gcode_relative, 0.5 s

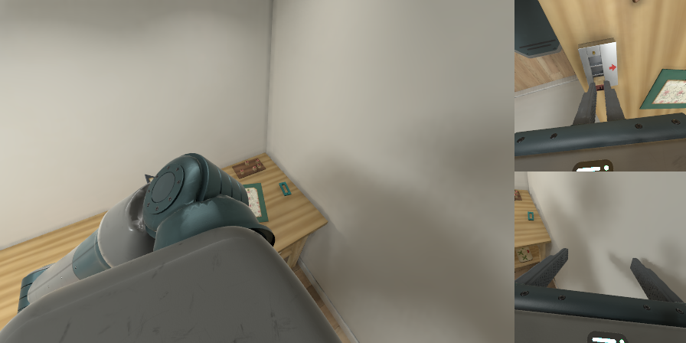R 529 -143 641, 60 57 -57, 79 -52 31, 128. L 148 361 59, 35 5 -94, 3 100 7, 16. Base. Head 66 46. Camera 85 73 849, 28 64 -72, 91 -41 0

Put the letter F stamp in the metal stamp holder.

T2 G91 G1 X0.9 Y-0.2 Z-4.5 A-1.7 B-1.4 C0.0 S0.3
